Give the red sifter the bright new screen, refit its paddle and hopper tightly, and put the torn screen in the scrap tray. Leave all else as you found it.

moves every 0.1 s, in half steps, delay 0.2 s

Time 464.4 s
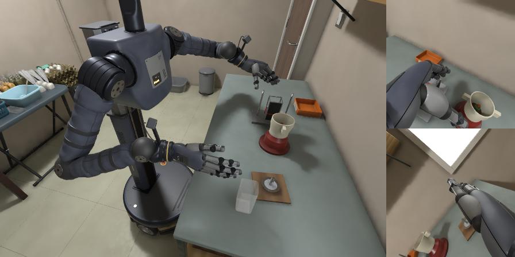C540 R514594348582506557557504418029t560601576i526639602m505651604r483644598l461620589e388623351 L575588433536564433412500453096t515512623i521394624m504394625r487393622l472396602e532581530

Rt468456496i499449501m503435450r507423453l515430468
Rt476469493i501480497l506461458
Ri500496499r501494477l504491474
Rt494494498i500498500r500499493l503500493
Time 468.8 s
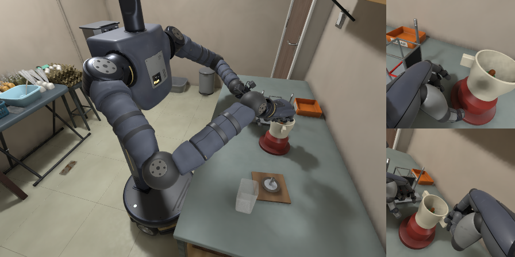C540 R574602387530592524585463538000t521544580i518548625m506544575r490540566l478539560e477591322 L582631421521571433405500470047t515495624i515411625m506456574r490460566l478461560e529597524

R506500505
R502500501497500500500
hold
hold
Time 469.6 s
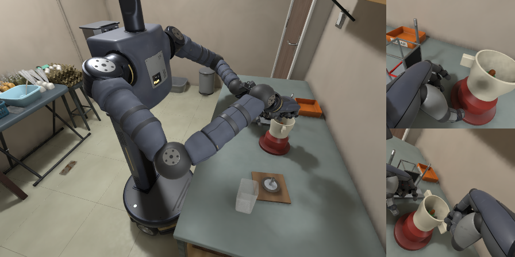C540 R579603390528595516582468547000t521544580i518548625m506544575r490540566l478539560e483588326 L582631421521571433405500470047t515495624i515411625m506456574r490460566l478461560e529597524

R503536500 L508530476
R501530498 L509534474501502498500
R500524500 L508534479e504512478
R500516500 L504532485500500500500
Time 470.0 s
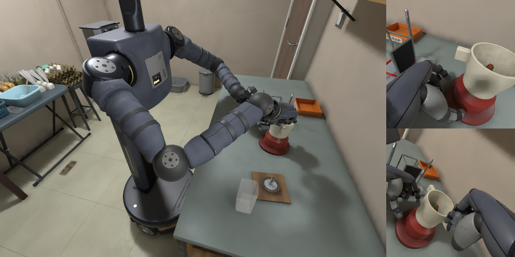C540 R579610390529594516582467547000t521544580i518548625m506544575r490540566l478539560e481591327 L584636416521571433405500470047t515495624i515411625m506456574r490460566l478461560e529600519

L502526494
L500522497
L500514500
L498516499
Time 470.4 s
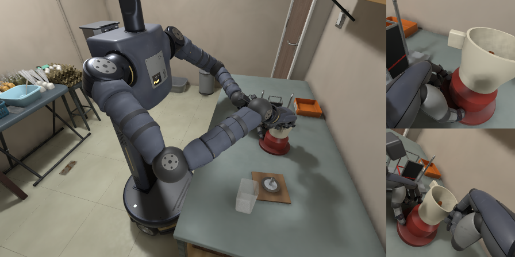C540 R579614389529594516582467547000t521544580i518548625m506544575r490540566l478539560e481593327 L585643413521571433404500470047t516496624i515411625m506456574r490460566l478461560e529603515

L500516497t498500501
Lt497500501i498499500
L500516497
Lt496499500
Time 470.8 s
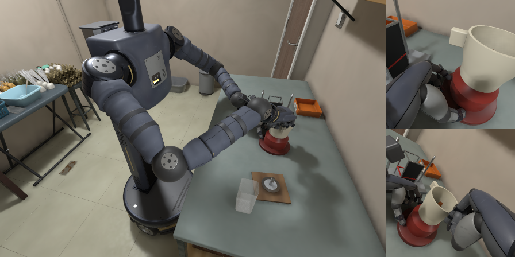C540 R579613390529594516582467547000t521544580i518548625m506544575r490540566l478539560e481593327 L585644413521570432404501471047t517496624i516411626m506456574r490460566l478461560e529604515

Lt497498500i498503500
Lt498493500i499508500m500500498r500500498l500500498
R504504498 Lt499487500i500514500m500500497r500500497l501500497
R505504496 Lm500500497r500500497
Lt498488500i499512500m500500497r500500497l501499497
Lt498489500i499511500m500500497r500500497
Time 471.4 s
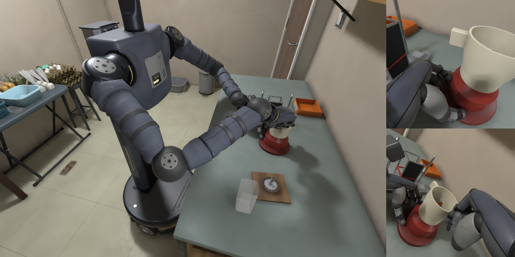C540 R579613390529594516582467547000t521544580i518548625m506544575r490540566l478539560e481593327 L585644413521570432404501471047t517496625i516412626m506456573r490460564l479461558e529604516

Li499510500m500500497r500500497l501499498
Lt498490500i499509500m500500497r500500497l500500498
R505502496 Lt498491500m500500497l500500498
R508502493 Li499508500m500500497r500499497l500500498
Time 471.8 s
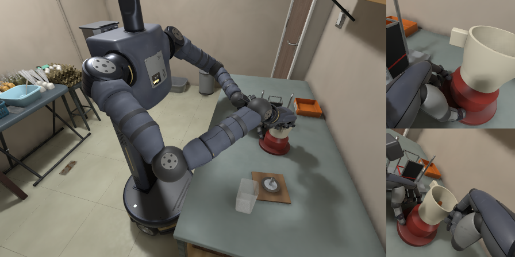C540 R579614389529594516582467547000t521544580i518548625m506544575r490540566l478539560e481593327 L585644413521570432404501471047t517496625i517413626m506456569r490460561l479460555e529604516

R513502490 Lt498492500m500500497l500499498
R518502489 Lt498493500i499507500
R527500488 Li499506500m500499499r499499499
R536500489 Lt498494500i499505500
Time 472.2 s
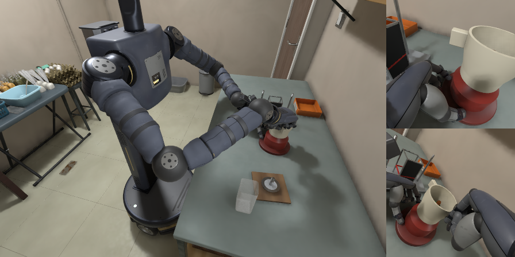C540 R580614388529594516582467547000t521544580i518548625m506544575r490540566l478539560e481592327 L585644413521570432404501471047t517496625i517412626m506456565r490459558l479460552e529604516

R544502491i499501500 Lt498495500i499504500m500500501r500499501l500500501
R554502495 Lm500500502l500500502
R563502509 Lt498496500i499503500m500501503r500500502
R567502527 Lt498497500i499502500m500500503r500501503l501501502
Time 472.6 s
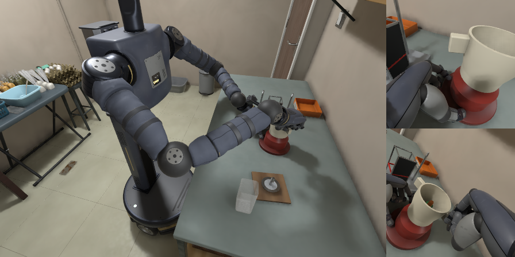C540 R587613387529594516582467547000t521544580i518547624m506544575r490540566l478539560e485590330 L585644413521570432404501471047t517496624i517412626m506455564r490458557l478459552e529604516

R562502551 Lt498498500i499501500m500500503r500501503l501501502
R549502574e544480568 Lm500500503r500501503l501501503
R523500590e533486557 Lm500501503
R492500594i499504501e515500536 Lt498499500i499500500r500500502l500500502
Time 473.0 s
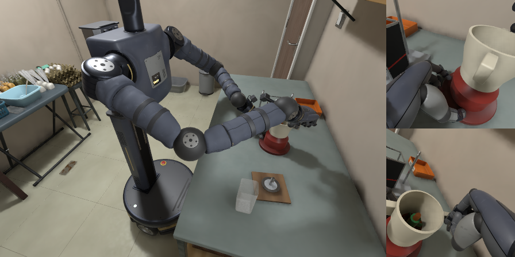C540 R600613392528594517582467547000t521544580i518545624m506544575r490540566l478539560e495587342 L585644413522570432404501471047t517496624i517412626m506456568r490459560l479460554e529604516

R461502583 Li498500500m500500502r500500502
R432502564i499504501 Ll500500501
R415502534i499505501 Ll500500501
R406502502 Lm500500501r500500501
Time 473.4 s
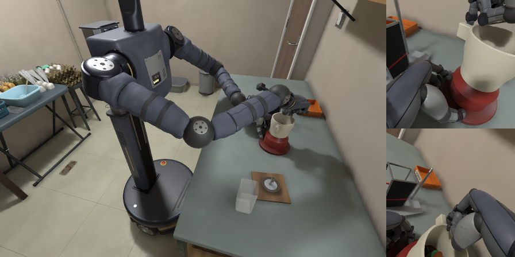C540 R599613412529594516582467547000t521544580i518546624m506544575r490540566l478539560e499586351 L585644413522570432404501471047t518496624i517412626m506457571r490459563l479460557e529604515

R411502469i499505502
R425502439i499506502
R452502417i499503501
R482502404i499501500e455486434
